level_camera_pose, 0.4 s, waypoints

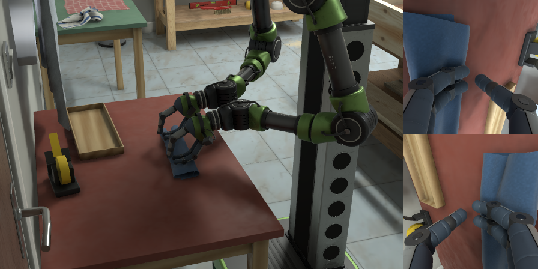R -132 853 1658, -68 71 -18, 69 71 18, 7, tips 0 -14 145, 12 10 145, -12 10 146. L -92 853 1504, -68 71 -18, -69 -70 -18, 7, tips 0 14 146, 12 -10 146, -12 -10 146. Base. Camera 1650, -1 46 89, 100 1 0
R467713664432571482569571518007t500500500i500500500m500500500 L477713626432571482431430482007t500500500i500500500m500500500 B500500500

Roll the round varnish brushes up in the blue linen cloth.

R465709664432571482568571518013i500505501m500507502 L475709625432571482432429482014t500500499i500493502m500492503
